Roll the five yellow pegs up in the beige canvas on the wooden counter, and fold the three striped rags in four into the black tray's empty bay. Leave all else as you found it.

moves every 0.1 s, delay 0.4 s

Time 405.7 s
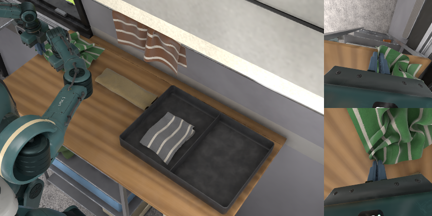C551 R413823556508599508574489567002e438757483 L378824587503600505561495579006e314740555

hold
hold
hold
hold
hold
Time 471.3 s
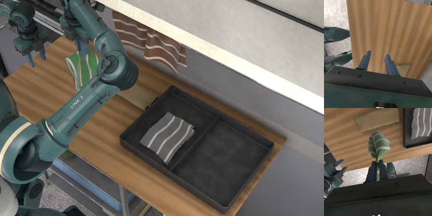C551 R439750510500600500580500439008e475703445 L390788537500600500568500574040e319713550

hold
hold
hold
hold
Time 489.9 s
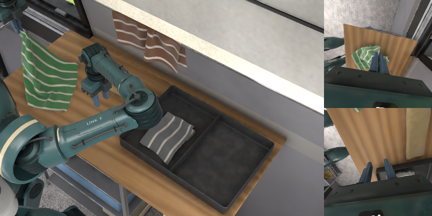C551 R451790493500600500561500580033e491723430 L371775564503600504561495579002e296717545

hold
L504494496501500499500
L508487491503500498500
L511482486504500497500
L513480484504500496500
L516478482505500495500
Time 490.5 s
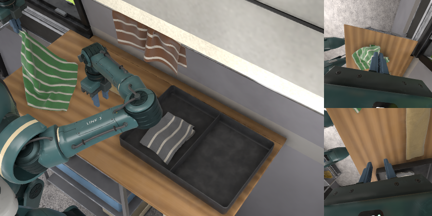C551 R451790493500600500560500580033e491723431 L370774564502600504561495579002e296717545

L518475480505500495500
L520474477506500495500e510481495
L521475476506500495500e512478494
L523475475506500495500e514478494
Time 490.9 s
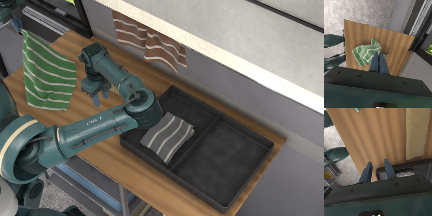C551 R451790493500600500560500580033e491723431 L374769560506599509560490579002e296714544

L523476475507500494500e516479493
L524477474507500494500e517479492
L524478474507501494500e519478491
L524479475507501495500
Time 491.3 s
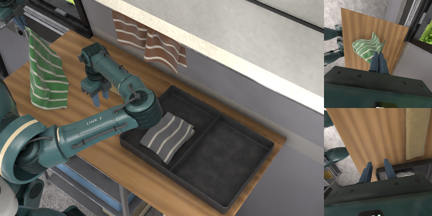C551 R451790493500600500561500580033e491723431 L382758551513598517559478578002e300707542

L523481476506500495500
L521484478505500495500
L519486480505500496500
L516488483504500496500e514485488
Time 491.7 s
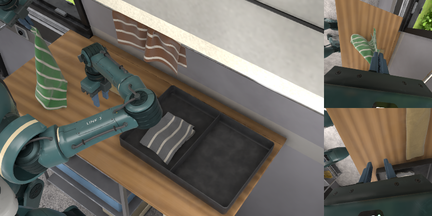C551 R451790493500600500560500580033e491723431 L393746538522593529557464574002e308697539

L513491487503500497500
L507496493502500498500
hold
hold
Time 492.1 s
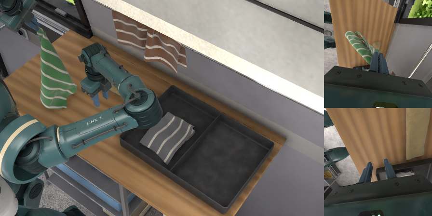C551 R451790493500600500561500580033e491723431 L403739528528589537554454570002e317689534

hold
L500500500
hold
hold
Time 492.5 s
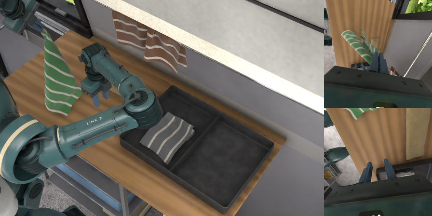C551 R451790493500600500560500580033e491723431 L406737524531587540552450569002e320686531

hold
hold
hold
hold
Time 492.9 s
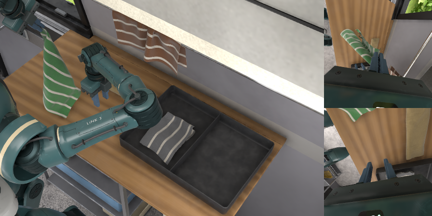C551 R451790493500600500560500580033e491723431 L406737525531587539552450569002e320686531

hold
hold
hold
hold
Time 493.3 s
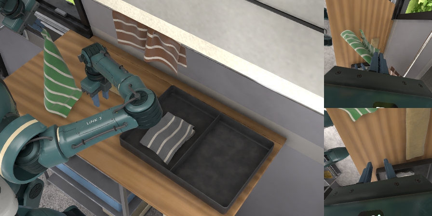C551 R451790493500600500561500580033e491723431 L406737525531587539552450569002e320686531

hold
hold
hold
hold
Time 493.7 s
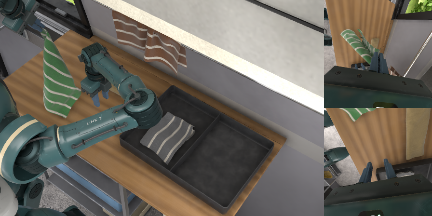C551 R451790493500600500561500580033e491723431 L406737525531587539552450569002e320686531

hold
hold
hold
hold
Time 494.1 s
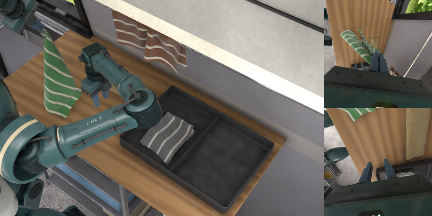C551 R451790493500600500561500580033e491723431 L406737525531587539552450569002e320686531

hold
hold
hold
hold
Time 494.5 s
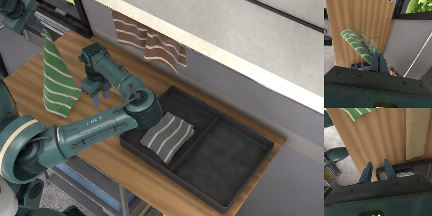C551 R451790493500600500560500580033e491723431 L406737525531587539552450569002e320686531

hold
hold
hold
L500498500501503502500
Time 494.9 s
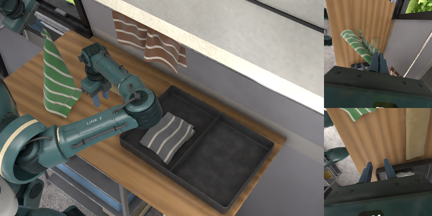C551 R451790493500600500560500580033e491723431 L406737525531587539552450569002e320686531

L501497499503507503500
L501497499503508504500
L501496500503509504500
L501496500503509504500
L501496499504510504500
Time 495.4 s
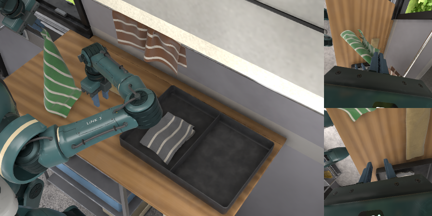C551 R451790493500600500560500580033e491723431 L406736525530587539554450568002e320686532

L501496499504511505500
L501496500504511505500
L500496500504511505500
L500496499504511506500e500498498
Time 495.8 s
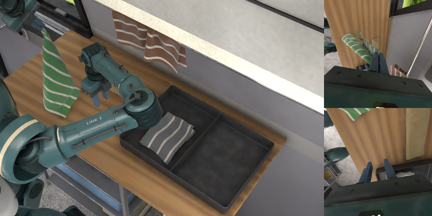C551 R451790493500600500561500580033e491723431 L406735524531587539564451559002e321686532

L500496499504512506500
L501496499505513506500
L501497500505513506500
L500498500504513506500
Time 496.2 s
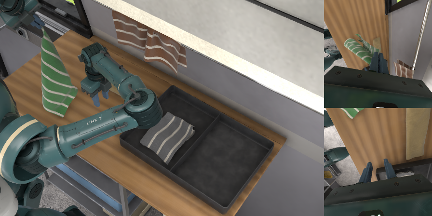C551 R451790493500600500561500580033e491723431 L407733524531587540577453543002e321687533

L500497500504513506500
L500498500505513506500
L500499500505513506500
L500499500505513506500e500500500
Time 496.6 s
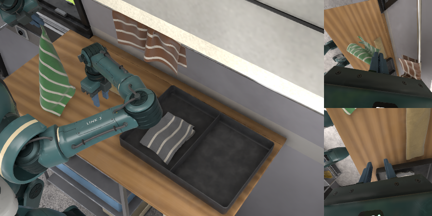C551 R451790493500600500560500580033e491723431 L407731524530587540588458524002e322687533

L500499500505514506500
L500499500505514506500
L500500500504513506500
L500500501504513507500
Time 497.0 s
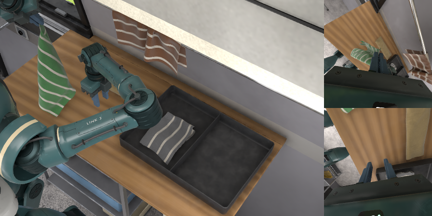C551 R451790493500600500560500580033e491723431 L407731524530587540593465505002e323688534

L499500501505514507500
L499501501505514506500
L499501501505513506500e498501501
L499501501505513506500
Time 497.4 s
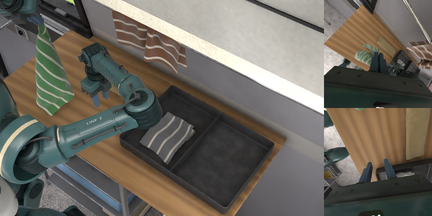C551 R451790493500600500561500580033e491723431 L407730524531587539595475481002e323688534

L499500501504513506500
L499501502504512506500
L499501503504512505500
L499501502504512505500
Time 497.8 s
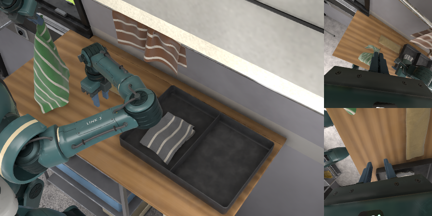C551 R451790493500600500560500580033e491723431 L407730524530587539591486460002e323690536

L498501502504511505500
L498502502504511505500e498500500
L499502502504511505500
L499502502504510505500
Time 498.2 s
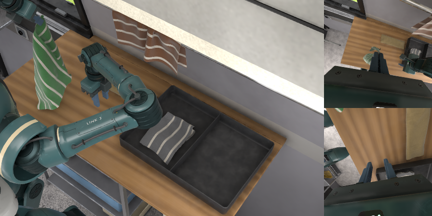C551 R451790493500600500560500580033e491723431 L406731525530587539582497443002e323691537

L499502502504509505500
L498502502503509504500
L498502502503508504500
L499502502502507503500
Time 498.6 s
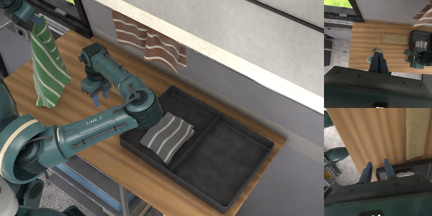C551 R451790493500600500560500580033e491723431 L406731526531587539572506431002e322692538

L500501500501504502500
hold
hold
hold
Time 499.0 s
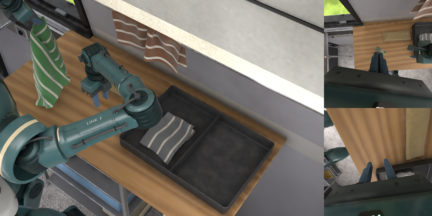C551 R451790493500600500561500580033e491723431 L405732527530587540561514422002e322693539

hold
hold
hold
hold
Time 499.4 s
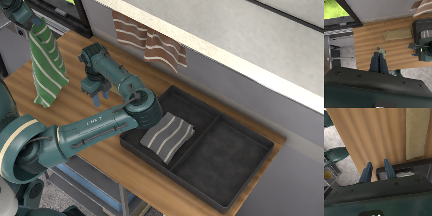C551 R451790493500600500561500580033e491723431 L405733527530587539557517420002e322693539

hold
hold
hold
hold
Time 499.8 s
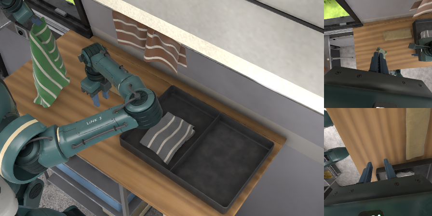C551 R451790493500600500560500580033e491723431 L405733527530587539557517420002e322693539

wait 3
L494505505499501501500
L488511510498501502500
L484515513497500502500
L483517515497500503500
L481519516496500504500e480515506
L480520518495500504500
L478521519495499503500
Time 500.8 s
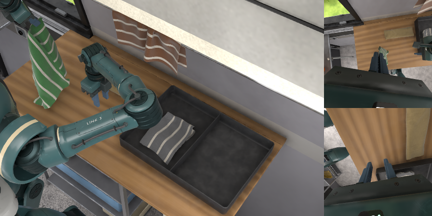C551 R451790493500600500560500580033e491723431 L401736530529588537556516419002e319696540

L477523520494497504500
L476524521493496504500
L475524522493497504500
L475525522493497504500e478520500
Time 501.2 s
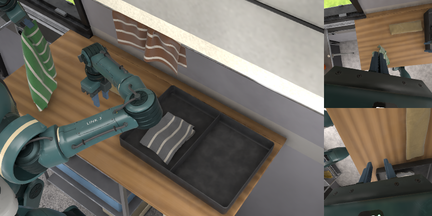C551 R451790493500600500560500580033e491723431 L393744537524592531556513418002e311703544

L476526522493496505500e481517499
L477527521493496505500e484517499
L478528519494495504500
L480528518494495504500
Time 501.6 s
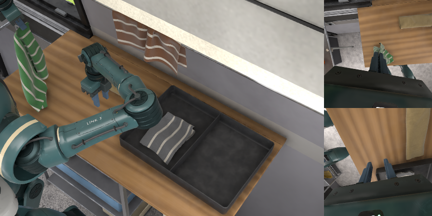C551 R451790493500600500561500580033e491723431 L382755546518596523559508420002e301713546

L481528517494494504500
L482528516494494504500
L484527514495495503500
L486525512495495503500
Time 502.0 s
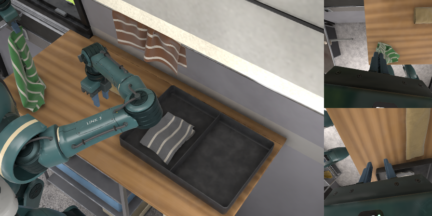C551 R451790493500600500561500580033e491723431 L372767555510599514564504423002e293721545

L487523511496495503500
L489520510496496502500
L491517508497497502500
L495510504
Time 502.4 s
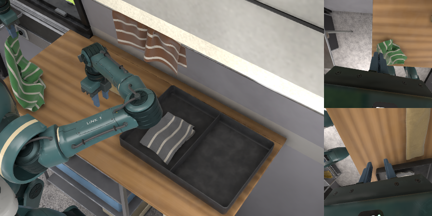C551 R451790493500600500561500580033e491723431 L365779562504600505570501428002e290728545

L499503501
L500500500500500500500
hold
hold
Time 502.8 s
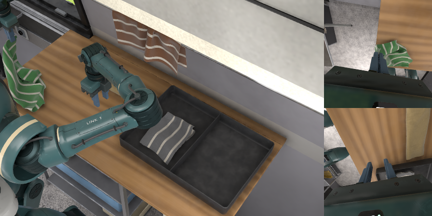C551 R451790493500600500561500580033e491723431 L360788566500600500574500432002e288731545

hold
R497500503500502501500
R493500506500504503500
R490500508499506504500
R488501508498507505500
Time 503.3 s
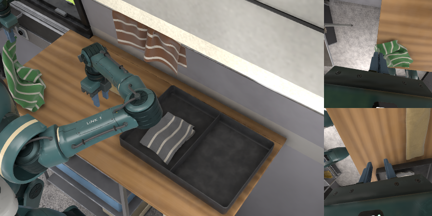C551 R451790493500600500560500580033e491723431 L360788566500600500574500432002e288731545

R487502510498508506500
R485501512498509507500e496502512
R483501513499509507500e495501513 Le500496499
R481502514499510507500
